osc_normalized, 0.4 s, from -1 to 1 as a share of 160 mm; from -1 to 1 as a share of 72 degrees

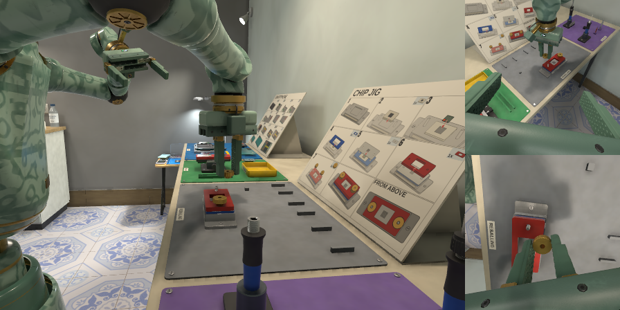R 515 -278 81, 0 0 -100, 100 3 0, 25. L 399 -8 280, 38 -78 -50, -93 -31 -21, 110. Camera 266 -801 220, 44 88 -18, 90 -44 2

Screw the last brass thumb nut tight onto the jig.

[-0.105, 0.082, -0.057, 0.002, -0.002, 0.287, 0.66, 0.000, 0.000, 0.000, 0.000, 0.000, 0.000, -1.00]
